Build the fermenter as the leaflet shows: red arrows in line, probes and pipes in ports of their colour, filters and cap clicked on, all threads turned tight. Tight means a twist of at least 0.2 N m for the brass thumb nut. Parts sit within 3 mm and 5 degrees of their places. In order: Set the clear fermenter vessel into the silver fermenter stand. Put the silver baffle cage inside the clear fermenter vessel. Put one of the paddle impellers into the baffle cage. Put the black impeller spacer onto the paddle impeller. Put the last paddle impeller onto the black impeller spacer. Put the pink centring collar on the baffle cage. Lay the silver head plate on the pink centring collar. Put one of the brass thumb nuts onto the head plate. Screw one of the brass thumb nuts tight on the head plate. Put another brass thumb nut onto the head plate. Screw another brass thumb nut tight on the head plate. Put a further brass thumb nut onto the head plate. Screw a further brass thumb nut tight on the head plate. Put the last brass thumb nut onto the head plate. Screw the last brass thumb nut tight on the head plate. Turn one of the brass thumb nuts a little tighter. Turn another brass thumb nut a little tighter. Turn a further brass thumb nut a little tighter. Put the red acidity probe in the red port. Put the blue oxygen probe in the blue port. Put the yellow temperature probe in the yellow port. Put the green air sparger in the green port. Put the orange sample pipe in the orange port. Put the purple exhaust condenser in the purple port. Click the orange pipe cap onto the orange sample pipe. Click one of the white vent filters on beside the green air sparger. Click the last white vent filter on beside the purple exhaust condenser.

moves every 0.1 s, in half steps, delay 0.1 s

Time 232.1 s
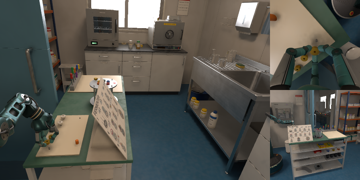C525 R399648416500600500406500465021t500481653i516509653m484509652e399583347

R512406511t500510496i488493494m509494495
R515398514t500511495i487492493m510494494
R517392518t500512495i486491492m512493494
R517392518500498500500i485490492m512493494
R517392516t500511495i487492493m510494495
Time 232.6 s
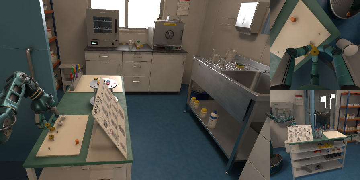C525 R402625419500600500406500465020t500481653i516509653m485509652e401580349

R517392514t500509496i490493494m508495496
R517392516i490493494
R517394516i490493495m508495496
R517396516i490493495
R517404514500498500500i490492495
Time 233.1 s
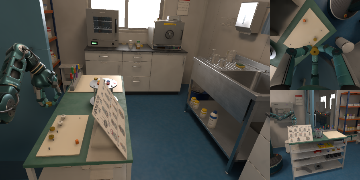C525 R406598423500600500406500465021t500481653i516509653m484509652e402568357

R514422511i490492495m507495496
R510444508i490492495m507495496
R507470506i490492495m508495496
Ri490492495m508495496
R500500500i490492495m508495496
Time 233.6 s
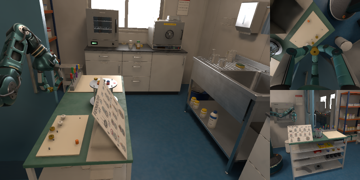C525 R409583426500600500407500464021t500481653i516509653m484509652e403556362

Ri490492495m508495496
Ri490492495
Ri490492495 B506500495
Rt500510496i490492495m507494497 B515500487
Ri490492495m507494497 B527499478
R511502504i490492494m508494496 B538499470
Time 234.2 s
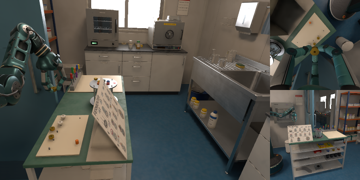C525 R418583428501600501406501467021t500481653i516509653m484509652e411556365

Ri490492495m508494496 B548499463
R510502503i490492495m508494496 B556498456
Ri490492495m508494496 B563497448
Ri490491495m508494496 B568497444
R504498498500500502500i490491495m508494496 B570497443
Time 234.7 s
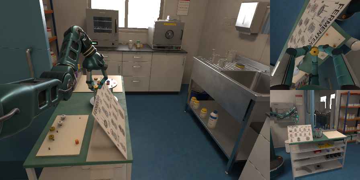C525 R463583437501600500402501481021t500481653i516509653m484509652e441556374

Ri490491495m508494496 B571496441
Ri490491494m508494496 B570496440
Ri490491494m508494496 B567497444
Ri490491494m508494496 B561497450
Ri490491495m508494496 B555497454
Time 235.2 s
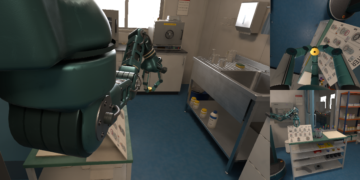C525 R528583439499600500400499501021t500481653i516509653m484509652e493556381

Ri490491495m508494496 B547498461
Ri490491495m508494496 B537499471
R494498500i490491494m507494496 B526499480
R492498500499500498500i490491494m507494496 B514499488
Ri490491494m507494496 B506500497
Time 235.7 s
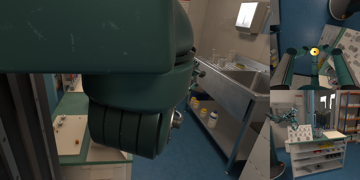C525 R564583434499600500401499513021t500481653i516509653m484509652e527556380

R490496501i491491494m507494496 B505500505
Ri491491494m507494496 B510500512
R502500499i491491495m507494496 B518500520
R508504500i491491495m507494496 B525500529
Ri491491495m507494496 B531501537
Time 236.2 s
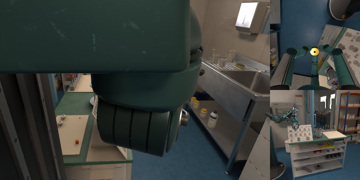C525 R562583438500600500400500508021t500481653i516509653m484509652e530556383

Ri490491495m507494496 B537501545
R496498501i490491495m507494496 B543502551
Ri490491494m507494496 B548502557
R500500502i490491494m507494496 B553503563
Ri490491494m507494496 B558504568
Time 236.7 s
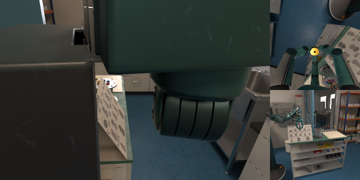C525 R558583455500600500400500491021t500481653i516509653m484509652e536556395

Ri491491494m507494496 B563504573
Ri491491494m507494496 B566505576
Ri491491495m507494497 B569506580
Ri491491495m507494496 B572506584
R498500502i491491495m507494496 B575506584
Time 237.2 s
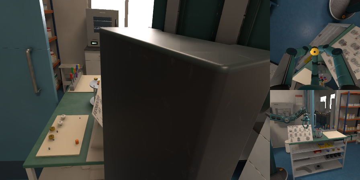C525 R547583478500600500407500464021t500481653i516509653m484509652e541556414

Ri491491495m507494496 B577507586
Ri491491495m507494496 B577507588
R499502502500498500500i491491495m507494496 B578507587
R497500501i491491495m507494496 B579507586
Ri491491495m507494496 B578507586
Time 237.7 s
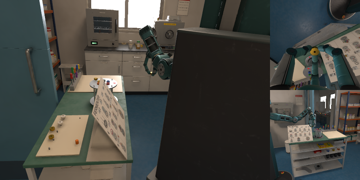C525 R529583498500600500421500439021t500481653i516509653m484509652e541556433

Ri491491495m507494496 B577507585
Ri491491495m506494496 B576507584
Rt500511495i491491495m506494496 B574506581
Ri491491495m506494496 B571506578
Ri491491495m506494497 B568506575
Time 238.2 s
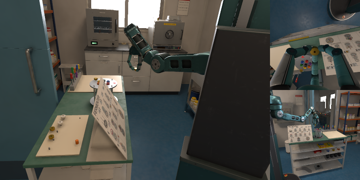C525 R502583515500600500445500416021t500481653i516509653m484509652e534556459

Ri491491495m507494497 B564505572
R499500498i491491495m507494497 B560505565
Ri491491495m507494497 B556504561
Ri491491495m507494496 B551504556
Ri491491495m507494496 B546503549
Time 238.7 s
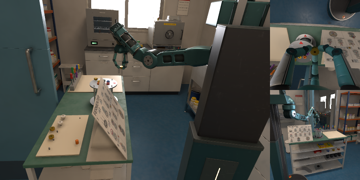C525 R479583520500600500467500406021t500481653i516509653m484509652e524556474

Ri491491495m507494496 B540503542
R502498499i491491495m507494496 B535502535
R502498499500502500500i491491495m507494496 B528502528
Ri491491495m507494496 B522501520
Ri491491495m507494496 B516501513
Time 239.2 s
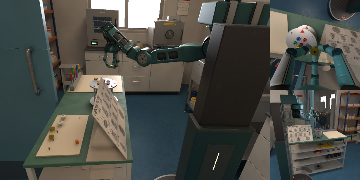C525 R467583521500600500479500402021t500481653i516509653m484509652e518556480

R504498499i491491495m507494496 B510501507
Ri491491495m507494496
Ri491490495m507494496
Ri491490495m507494496
Ri491490495m507494497
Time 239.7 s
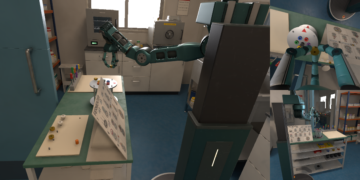C525 R466583523500600500480500402021t500481653i516509653m484509652e517556483

Ri491490495m506494497
Ri491490495m507494497
Ri491490495m507494496
Ri491490495m507494496
Ri491490495m507494496
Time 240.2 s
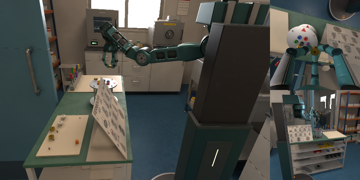C525 R465583522500600500481500402021t500481653i516509653m484509652e516556483

Ri491490495m507494496
Ri491490495m507494496 B500500500
R501510502i491490494m507494496
R501526504i491490494m507494496
R502552506500502500500i491490494m507494496
R502574506t500510496i491490495m507494496
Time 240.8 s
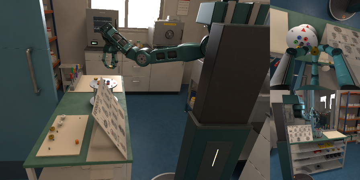C525 R465586522500600500481500402021t500481653i516509653m484509652e517559483

R503588508500502500500i491490495m507494496
R503590508i491490495m507494496
R502576506i491490495m506494496
R501556504t500511495i490490494m508493496
R501532502i490489494m508493496
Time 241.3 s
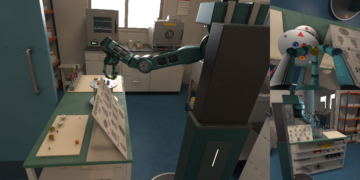C525 R466607524500600500479500402021t500481653i516509653m484509652e521568482

Ri491490495m506494497
Ri491490495m506494497
Ri491490494m506494496
Ri491490494m507494496
Ri491490495m507494496
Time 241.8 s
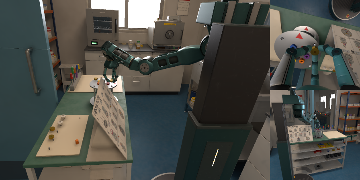C525 R466610524500600500479500402021t500481653i516509653m484509652e521569482

R502504499t500510496i491490495m507494496
R502520499i491490495m506494496
R501530497i491490495m506494497
R499530498i491490495m506494497
R500522500i491490495m506494497
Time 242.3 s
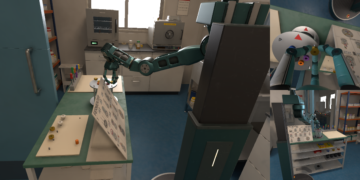C525 R466614524500600500479500402021t500481653i516509653m484509652e522570482

R500520500t500511495i491490494m507494496
R500516500501502502500i491490494m507494496
R500510500i491490494m507494496
Rt500510496i490490495m508493496
Rt500511495i489489494m509492495
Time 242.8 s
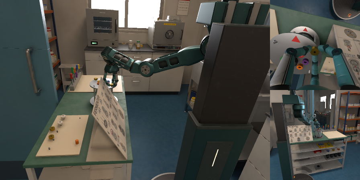C525 R466618524499600501478500402021t500481653i516509653m484509652e523571481

Rt500512495i488488493m511491494
Rt500508496i492492495m507494496
Rt500502499i498498499m501499499
Rt500499500i501500500m499501500
Rt500499500i501501500m498501500
Rt500498500i502501500m498501500
Rt500498500i502501500m498501500
Rt500494500i506504500m495503500
Rt500495500i505503500
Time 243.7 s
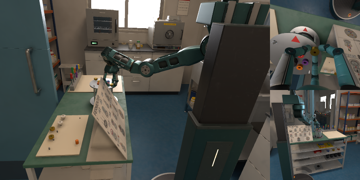C525 R466618524500600500478500402026t500478653i518511653m482511652e523572481

Rt500497500
hold
R500496500
R500488500
R499482498498498501500
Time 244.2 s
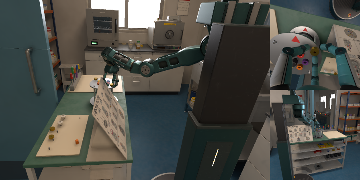C525 R466617524499600500478500402036t500474653i523514653m477513652e523571481

R496484495494498500500
R493488494490496502500
R491490493488496502500
R491492493488496502500
R491492493488496502500
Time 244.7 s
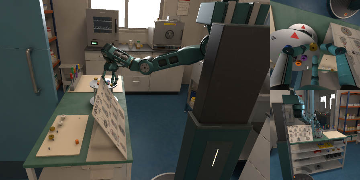C525 R464614522498600492481492402037t500473653i523514653m477513652e521568483

R491494493490496502500i499500499
R496496495
hold
hold
R500504500t500501499
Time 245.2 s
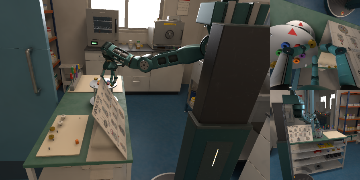C525 R463613521498599488483488402036t500473653i523513652m477513652e521566484

R503508501
R509508501
R520506501
R525504497
R526504490
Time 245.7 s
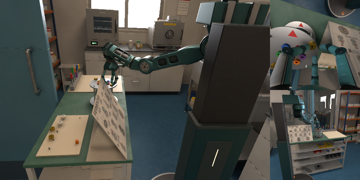C525 R465614522497599489483488402035t500475651i523513652m477513652e523570484

R523506481t500499501
R517506477
R507506474t500500501
R499506473
R490506472t500503500
